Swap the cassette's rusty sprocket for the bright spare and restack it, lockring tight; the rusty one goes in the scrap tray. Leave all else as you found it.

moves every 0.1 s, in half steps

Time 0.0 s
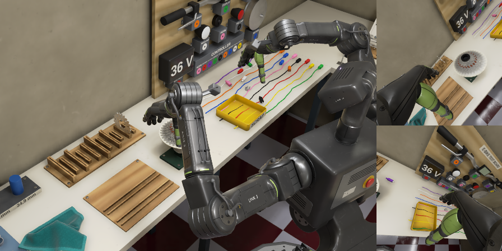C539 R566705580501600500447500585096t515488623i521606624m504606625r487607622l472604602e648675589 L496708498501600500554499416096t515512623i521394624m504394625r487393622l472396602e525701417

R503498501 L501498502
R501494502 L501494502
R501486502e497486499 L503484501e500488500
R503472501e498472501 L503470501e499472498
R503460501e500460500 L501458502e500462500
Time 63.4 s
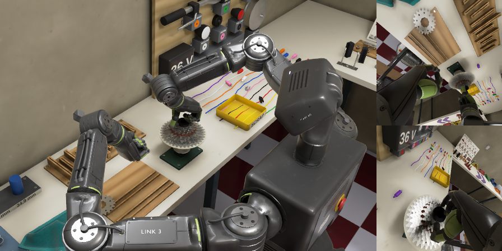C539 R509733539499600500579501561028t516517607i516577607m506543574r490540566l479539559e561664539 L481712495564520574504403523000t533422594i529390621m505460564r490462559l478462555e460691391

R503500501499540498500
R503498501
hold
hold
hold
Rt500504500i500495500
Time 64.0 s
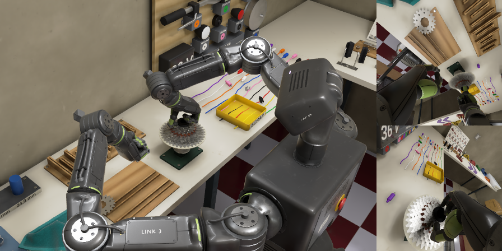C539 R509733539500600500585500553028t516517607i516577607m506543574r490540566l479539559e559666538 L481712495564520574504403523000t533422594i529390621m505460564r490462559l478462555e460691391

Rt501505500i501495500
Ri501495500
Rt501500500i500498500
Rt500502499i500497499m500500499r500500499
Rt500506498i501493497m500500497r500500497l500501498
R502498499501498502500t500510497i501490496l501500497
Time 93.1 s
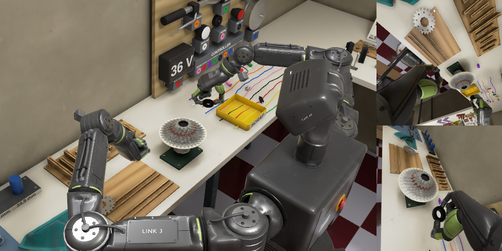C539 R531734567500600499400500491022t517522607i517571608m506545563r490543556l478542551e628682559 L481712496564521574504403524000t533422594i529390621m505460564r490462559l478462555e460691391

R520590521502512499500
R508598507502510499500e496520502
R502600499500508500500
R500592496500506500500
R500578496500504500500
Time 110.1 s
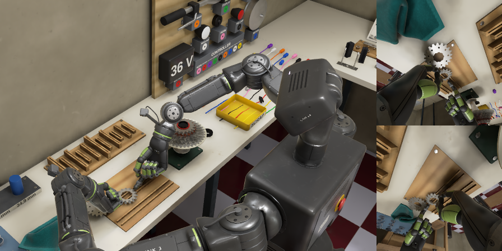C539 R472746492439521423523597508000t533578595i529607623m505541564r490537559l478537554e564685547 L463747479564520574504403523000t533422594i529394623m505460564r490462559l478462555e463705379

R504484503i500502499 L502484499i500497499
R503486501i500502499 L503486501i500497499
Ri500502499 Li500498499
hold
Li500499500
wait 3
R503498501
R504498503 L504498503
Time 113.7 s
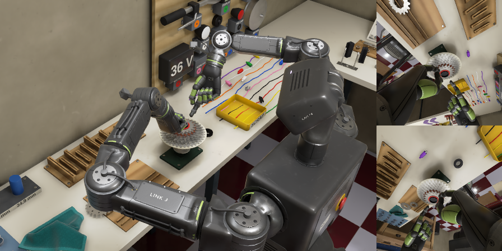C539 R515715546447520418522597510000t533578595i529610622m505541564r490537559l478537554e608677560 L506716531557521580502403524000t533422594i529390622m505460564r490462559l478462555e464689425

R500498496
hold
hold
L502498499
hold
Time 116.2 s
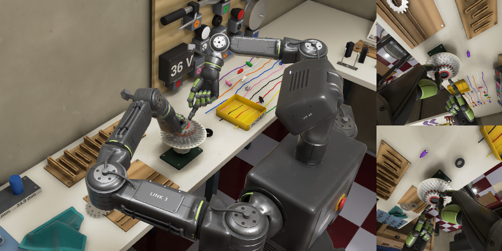C539 R513716544447521418522597511000t533578595i529613620m505541564r490537559l478537554e607677560 L506718532556522580502403525000t533422594i529387620m505460564r490462559l478462555e465689426

Ri500495502 Li500505502
R500496496 Li500505502
Ri500494502 L502496499
R500492496 L504492498i500506502
R500490496i500494502 L504488498
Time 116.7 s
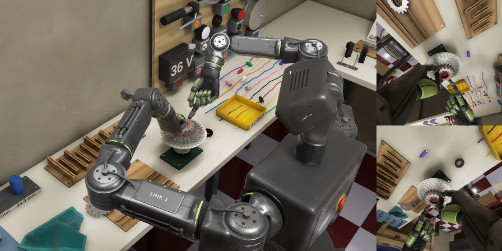C539 R514716545447521418522597511000t533578595i529611621m505541564r490537559l478537554e608677560 L506717532556522580502403525000t533422594i529389621m505460564r490462559l478462555e465689426

R499488494 L502486499i500506502
R499488494 L502488499i500506502
R499486494i499495502 L502488499
R498488492 L504488500
R498490492 L504490500
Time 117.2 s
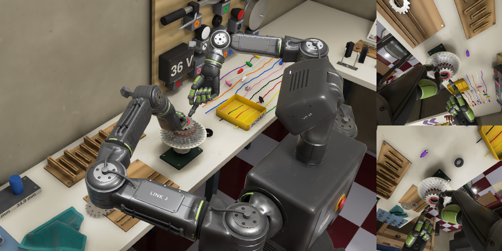C539 R514714545447521418522597511000t533578595i529610621m505541564r490537559l478537554e608676560 L506715532556522580502403525000t533422594i529390621m505460564r490462559l478462555e465688426

hold
Li499505502
hold
R496496493 L502494499
R493494486 L496492493
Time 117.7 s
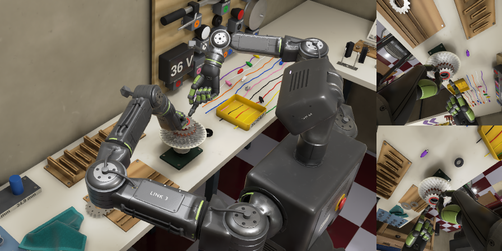C539 R513713545447521418522597511000t533578595i529610621m505541564r490537559l478537554e608676560 L506715531556522580502403525000t533422594i529390621m505460564r490462559l478462555e465688426

R485492476i499494502 L489488483i500506502
R478488462 L482486469
R472486451e480488497 L476486458504502498500
R470490439498502501500e482486496 L475490448
R471494432498504501500 L474494441504504498500i499505502
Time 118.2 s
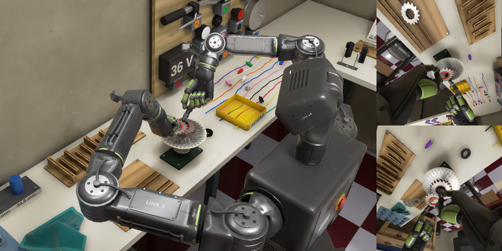C539 R507712534446522419523597511000t533578595i529610621m505541564r490537559l478537554e604673559 L499713521557522579502403525000t533422594i529390621m505460564r490462559l478462555e462688417

R472496429 L475496439e488506443
R472496429497502504500 L476496438502506499500e490502438
R472496429497504504500 L476496438502506499500
R473496431498504501500 L476496438502506499500
R473496431498504501500 L476498438i499506502
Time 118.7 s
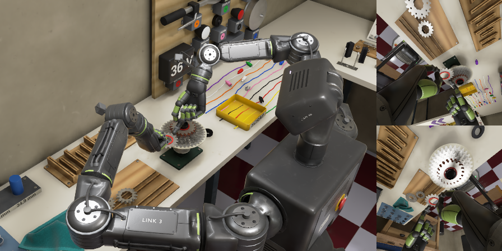C539 R500711519444522420523597510000t533578595i529610621m505541564r490537559l478537554e598671558 L493712505560522577503403525000t533422594i529390621m505460564r490462559l478462555e459689400

R472498429496504502500i499495501 L475498439504504498500
R473498431496504502500e462484488 L476498438504506498500
R475500430498504501500 L477500440502506499500i500506502
R475506432i499494502 L478508441
R476516436497504504500i499493502 L479516443502504499500
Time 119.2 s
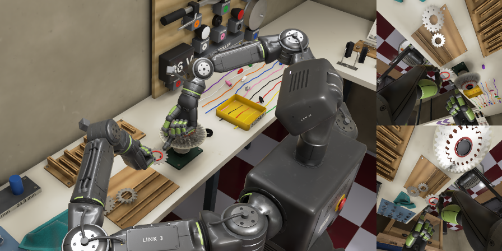C539 R492713500441522422523597509000t533578595i528610621m505541564r490537559l478537554e589666555 L485714487562522575504403525000t533422594i528390622m505460564r490462559l478462555e461691384

R479532443 L483530450502506499500
R482544453498502501500i499494502 L486544460
R486554464498502501500 L493554474
R492560477 L497560486502502499500
R498564488 L502564495
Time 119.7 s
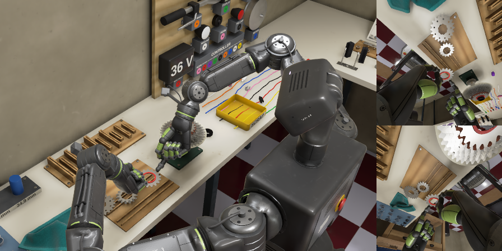C539 R489727491439522424523597509000t533578595i528609621m505541564r490537559l478537554e580670553 L481728478564522573505403525000t533422594i529390621m505460564r490462559l478462555e463697374

R501566493i500495503e482534500 L504566500e504520495
R500560496e484532499 L506562503e504518498
R500556496e485534501 L506556503e501520502
R500544496i499496502e489530501 L506544503e502518504
R500532496e491524500 L506532503e501512502
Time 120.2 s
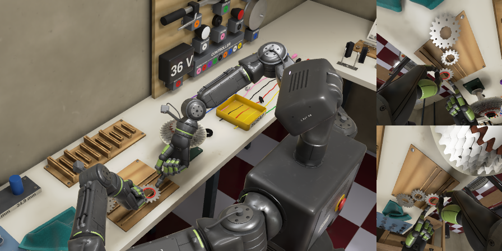C539 R489742491439522424523597509000t533578595i529611622m505541564r490537559l478537554e576677553 L481743478564522573505403525000t533422594i529390622m505460564r490462559l478462555e464701373

R500524496i499494502e496520502 L506522503
R501518497e493518499 L506518503
R501510497496500502500i499493502e496514500 L506512503i500505501
R500506496 L506506503
R501504497i500495501 L506504503
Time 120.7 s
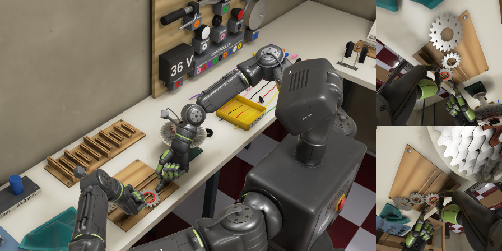C539 R489747491439521424524597508000t533578595i529610622m505541564r490537559l478537554e575680553 L480748478564522573505403525000t533422594i529390621m505460564r490462559l478462555e464703374

R501502497 L505502502
R502500499i499494501 L504500500i500506502
R503498501 L502498499
R504496503 L501496497
R505494502 L501496497
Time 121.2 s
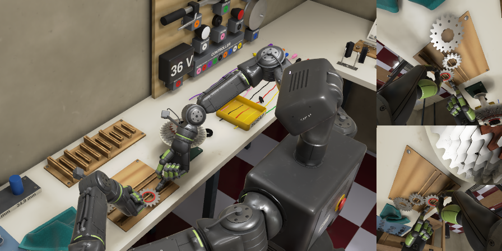C539 R489747491439521424523597508000t533578595i528606622m505541564r490537559l478537554e576681554 L480748477564521573505403524000t533422594i529394622m505460564r490462559l478462555e464703373

R505490502i500498501 L502490499i499502501
R505486502i500499500 L502486499
R504486503i500501500 L502484499i500499500
R503488501 L502486499i500498500
Ri500502500 Li500497499
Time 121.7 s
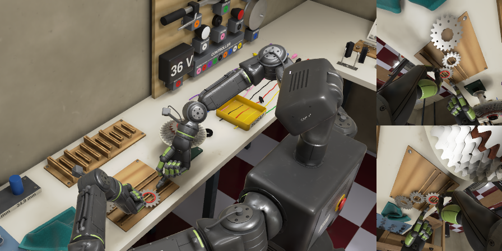C539 R489744491439520423523597508000t533578595i528606622m505541564r490537559l478537554e577680554 L480745477565521573504403524000t533422594i528393623m505460564r490462559l478462555e464702373

R503496501i501503499 Li500497499
Li500497499
Ri500502499
Ri500501500
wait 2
R505498502
hold
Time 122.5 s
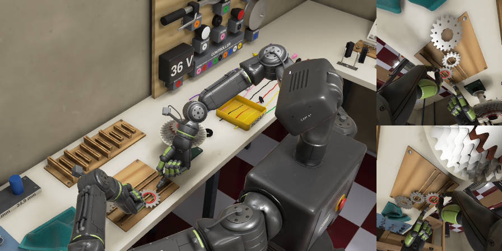C539 R490744492439520423523597507000t533578595i529610621m505541564r490537559l478537554e577680554 L480745477565521574504403524000t533422594i528390622m505460564r490462559l478462555e464702373

hold
hold
R502476499 L502476499
R503452501 L502452499
R505428502 L501428497
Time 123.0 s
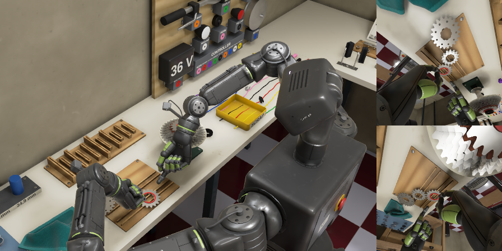C539 R490738492439520424523597507000t533578595i529610622m505541564r490537559l478537554e579677554 L480739477564521574504403524000t533422594i528390622m505460564r490462559l478462555e464700372

R506412503 L502412499
R509404513 L506402511
R516406530500498500500e537460501 L511406526
R527422551 L523422549500498500500
R534440570501496502500 L535440567502496499500
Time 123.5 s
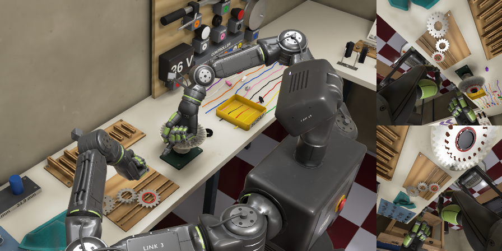C539 R494714500440520423523597508000t533578595i529610622m505541564r490537559l478537554e588667555 L482715484564521574504403524000t533422594i528390622m505460564r490462559l478462555e462693378

R540464585501494502500 L544464583502496499500e485480575
R541484591 L546484589500496500500
R542494593500496500500 L547494590500494500500
R544500592500494500500 L548498588
R543498590500494500500 L548498588502496499500
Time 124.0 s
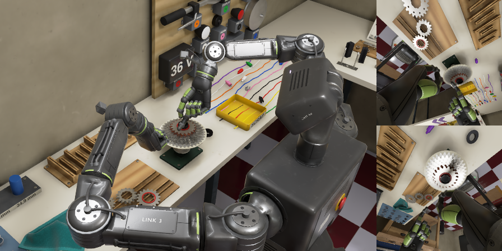C539 R504711523443520420522597509000t533578595i529610622m505541564r490537559l478537554e603672559 L493712506561521576503403524000t533422594i528390622m505460564r490462559l478462555e459690401

R543498590500496500500e531514504 L548498588502494499500
R542500589500496500500e523510501 L545498587500494500500e515486589
R537504580500496500500e514512502 L541502578e519486580
R525518552e508514503 L529518550501496502500
R513530525 L515530524
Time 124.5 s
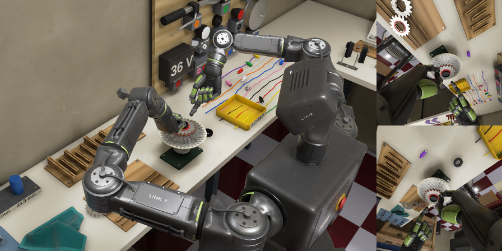C539 R515714546446520418521597509000t533578595i529610622m505541564r490537559l478537554e609676560 L505715529558521579503403524000t533422594i528390622m505460564r490462559l478462555e464688423

R503522505 L503520505
L499506498
hold
hold
hold
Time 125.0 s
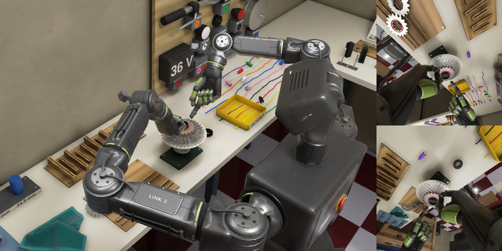C539 R515716547446520418522597509000t533578595i529610622m505541564r490537559l478537554e610677560 L505717530557521579503403524000t533422594i528390622m505460564r490462559l478462555e464689424

hold
L497498495
R499496494
hold
hold
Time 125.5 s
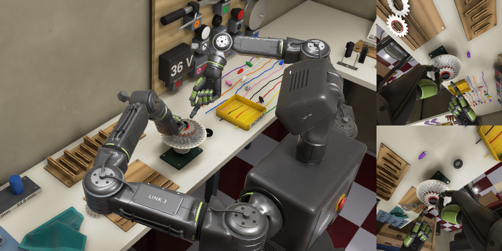C539 R515716546446520419522597509000t533578595i529610622m505541564r490537559l478537554e610677560 L504717529557521579503403524000t533422594i528390622m505460564r490462559l478462555e464689424

hold
R498504496 L501504497
R498510496 L501508497
R500510496 L501510497
R500508496 L502508499
R499504494 L504504500
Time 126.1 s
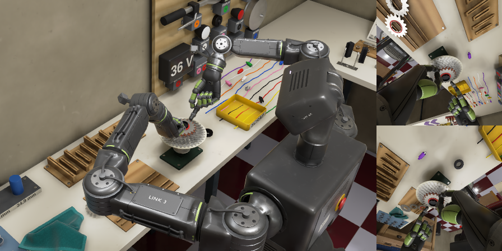C539 R515719546446520419522597509000t533578595i529610622m505541564r490537559l478537554e609678560 L505720530557521579503403524000t533422594i528390622m505460564r490462559l478462555e464691424

R498500492 L504500500
R497498490500498500500 L503498501
R495498491 L504498503
R494498489 L505498504i501500499
R494498489 L505498504
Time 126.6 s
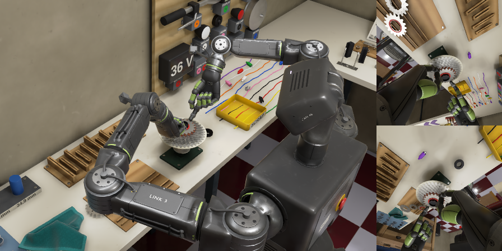C539 R514719546446521418522597510000t533578595i529610621m505541564r490537559l478537554e609678560 L505720530557522579503403524000t533422594i528390621m505460564r490462559l478462555e464690425

R496496488 L506496503
R497494490i500499500 L505492502
R498492492 L502490499
R499490494 L501490497i500502501
Ri500497501 Li500502501
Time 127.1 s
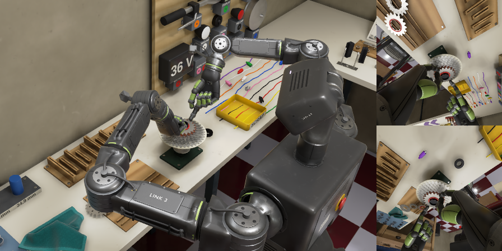C539 R514718545446521418522597510000t533578595i529613620m505541564r490537559l478537554e608677560 L505719531557522579503403525000t533422594i529388620m505460564r490462559l478462555e464690425

L501494497
Ri500496502 Li500502502
hold
R498496496i499495502 Li499504502
R498492496i499494502 L501494497i499505502
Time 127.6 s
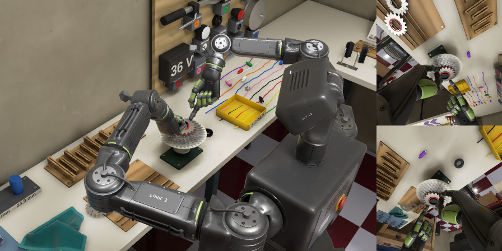C539 R514717545446521418522597510000t533578595i529612620m505541564r490537559l478537554e609677560 L505718531557522579503403524000t533422594i529388621m505460564r490462559l478462555e464690425

R500488496i499494502 L501490497
R499488494 L501488497
R499488494i500495502 L501488497
R499486494 L502488499i500504501
R497486495i499494502 L502488499
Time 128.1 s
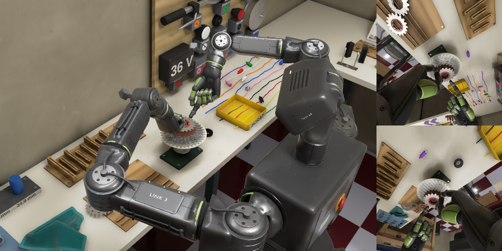C539 R514715545446521418522597510000t533578595i529611621m505541564r490537559l478537554e609677560 L505716531557522579503403525000t533422594i529389621m505460564r490462559l478462555e464689425

R496488493 L504488498
R498488492 L504490498
R499490494 L504492498i499504501
Ri500496502 Li499505501
hold
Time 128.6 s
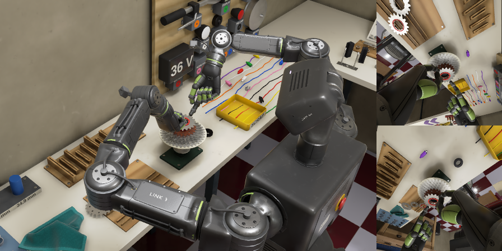C539 R514713545446521418522597510000t533578595i528609622m505541564r490537559l478537554e609676560 L505714530557522579503403525000t533422594i529389621m505460564r490462559l478462555e464688425

hold
Ri500496501 Li500505502
R498496492i500497501 L502496499
R493494486 L496494493i499506502
R485490476 L489490483i499505502
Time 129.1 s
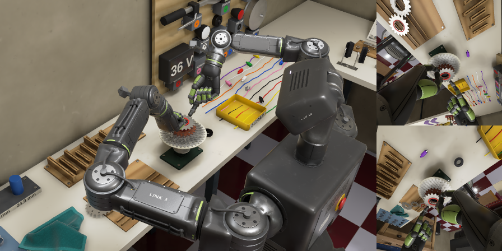C539 R513713544446521418522597510000t533578595i529611621m505541564r490537559l478537554e608676560 L504714530557522579503403525000t533422594i529391621m505460564r490462559l478462555e464688424

R477488465 L482488471
R472488456i499496501e480488497 L475488461i500505502
R468490447498502501500e478486496 L472492451502502499500i500504502
R468494438i499495501 L469494446502504499500
R467494436498502501500 L470496443
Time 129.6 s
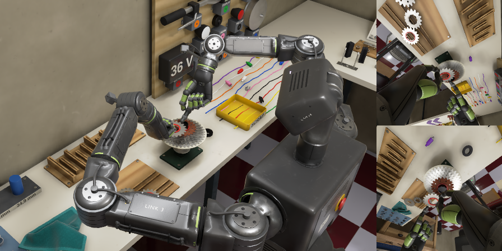C539 R507712534446521419523597510000t533578595i529610621m505541564r490537559l478537554e603673559 L497712519558522579503403525000t533422594i529390622m505460564r490462559l478462555e461688413

R467496436 L471498441i500504501
R467496434499502503500 L471498441502502499500i500504501
R467496434i499495502 L471498441502504499500i500504501
R468496435498502501500e464488492 L472498442e498504445
R467498436498504501500e463486490 L470498443502504499500e500502444
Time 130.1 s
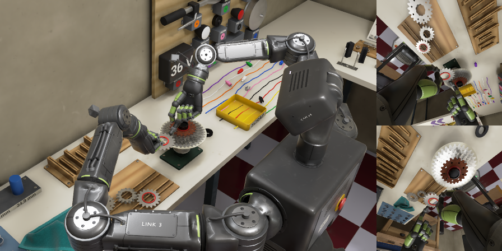C539 R497711516444521420523597510000t533578595i528610621m505541564r490537559l478537554e595671558 L488712502559522578503403525000t533422594i529390621m505460564r490462559l478462555e459690397

R468498435i500495502e460484487 L469498442
R468496435 L472498442502504499500
R468496435498502501500 L472498442
R468498438 L472498442502504499500
R468498438499502503500 L472498442i499505502
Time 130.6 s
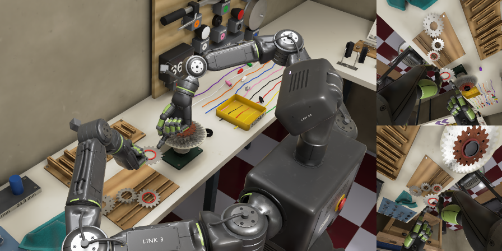C539 R489712502442521421523597509000t533578595i529609621m505541564r490537559l478537554e585667554 L480712487561521576504403524000t533422594i529390621m505460564r490462559l478462555e461691382

R469496437 L472498442
R469496437496504502500 L473498444500504500500
R469498437 L473498444
R469500437498502501500i499496501e453486470 L473500444501504497500
R469502437e451486467 L473504444
